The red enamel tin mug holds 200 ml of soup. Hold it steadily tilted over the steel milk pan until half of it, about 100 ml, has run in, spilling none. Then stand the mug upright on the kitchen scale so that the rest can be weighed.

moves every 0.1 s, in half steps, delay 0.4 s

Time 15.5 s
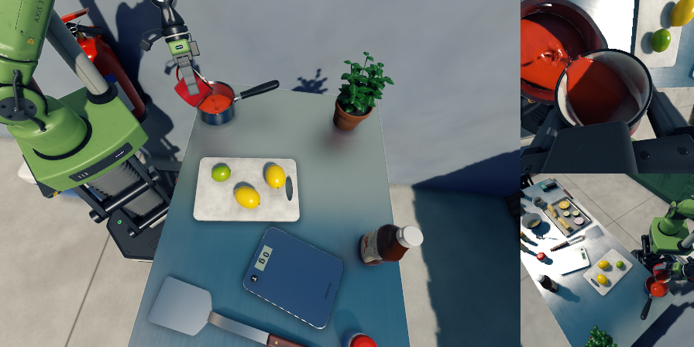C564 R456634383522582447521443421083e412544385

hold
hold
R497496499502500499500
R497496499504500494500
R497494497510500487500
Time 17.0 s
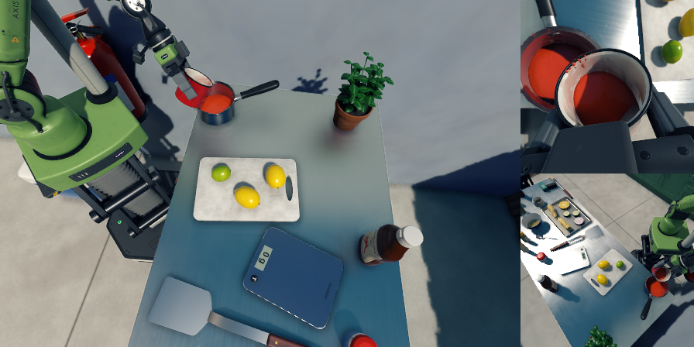C564 R457633381548581467506459409083e407535375

R553486413518502475500
R556486411515502479500
R558490411512500482500
R557490409511500485500
R555492408511500485500
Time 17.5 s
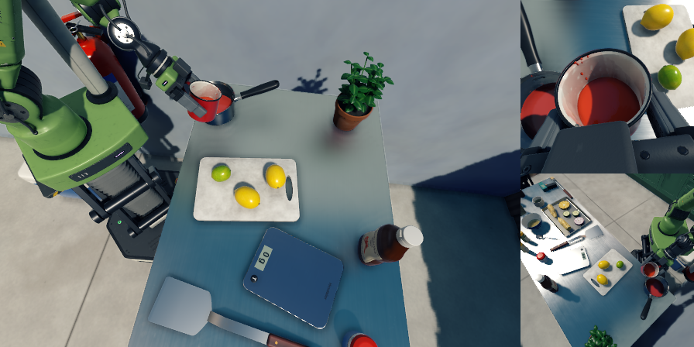C564 R468631365568571482498478402083e407532365

R557492407509500485500
R557492407508500488500
R557492407506500489500
R555494408506500489500
R555496408507500491500
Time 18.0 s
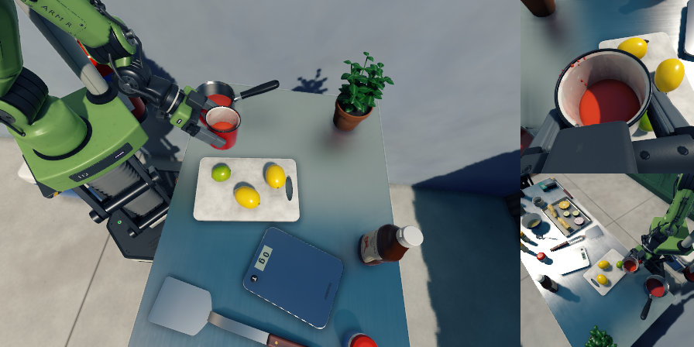C564 R483629342578562489494490401083e414533346

R555498410505500491500
R555500410503498492500
R553502409502498495500
R553504409502500495500
R553504409
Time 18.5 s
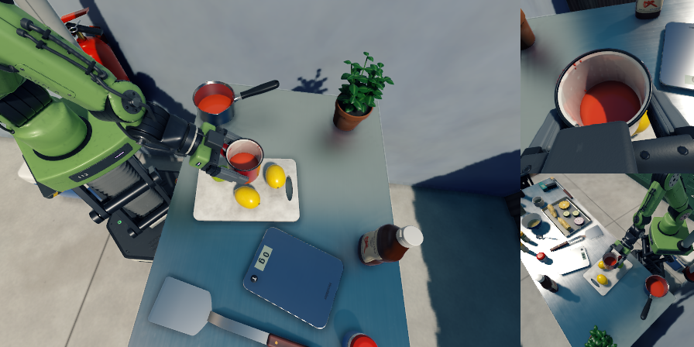C564 R498629317583555492492497400083e416539321

R551508409
R551510409
R551514409
R551518409
R550524412
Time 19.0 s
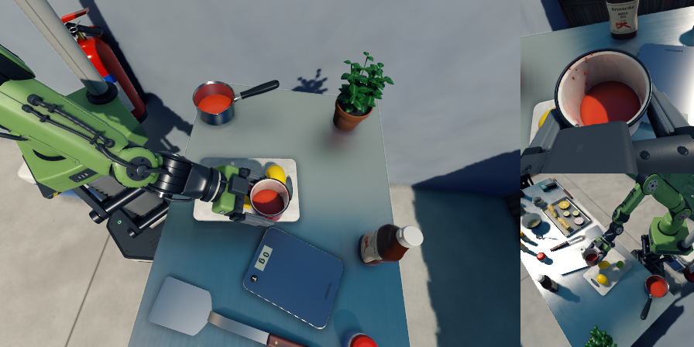C564 R512631292585552493492500400083e419550306

R548532417
R541540427499502498500
R533548443
R520548466
R510544483
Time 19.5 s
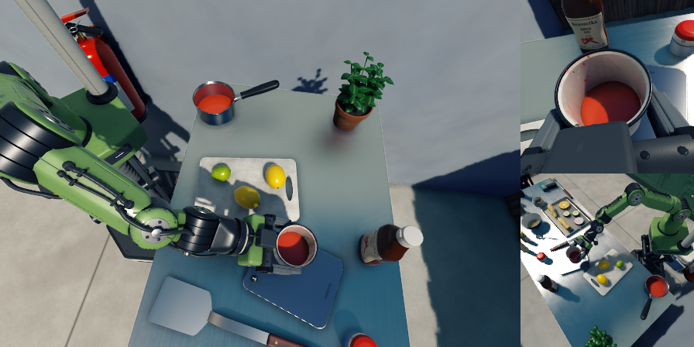C564 R526637268585552493492500400083e425569295

R502530495
R498520501
R497510503
R497510503500500500511
R498504501
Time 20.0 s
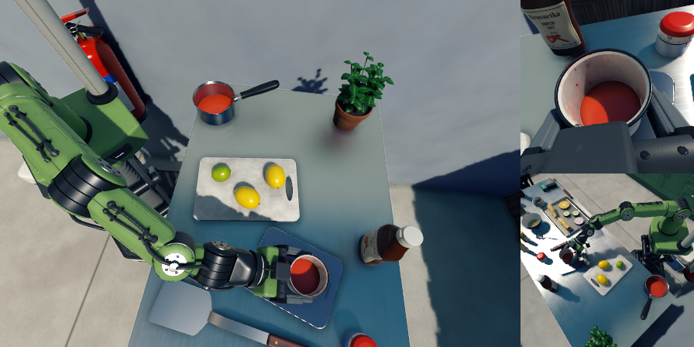C564 R532650256585552492491500400083e429596291

R496504502
hold
hold
hold
R494494502
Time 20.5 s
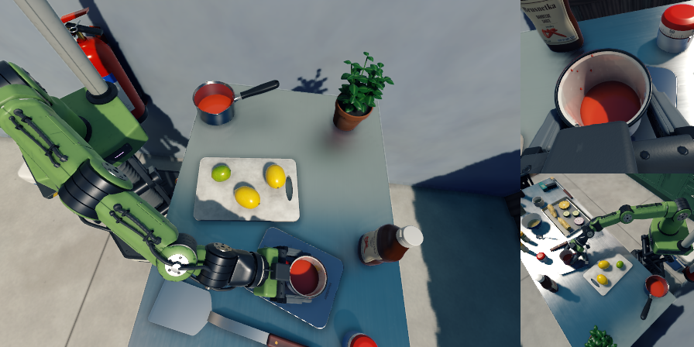C564 R533653256585551492491500400087e429602292

R488490503
R477482503
R462466503
R451450503
R450434506
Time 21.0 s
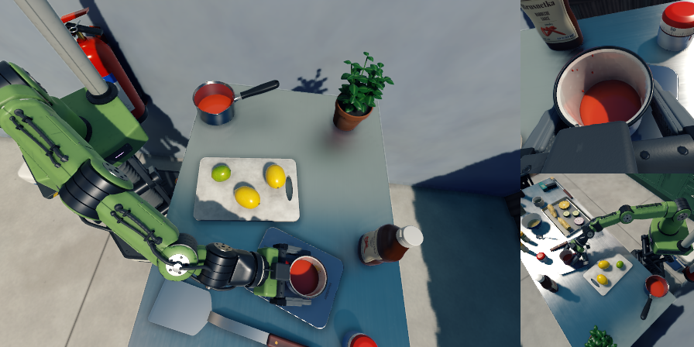C564 R532653257585552492491499400094e429602292

R452428505
R461426505
R467432503
R477448503
R486464502
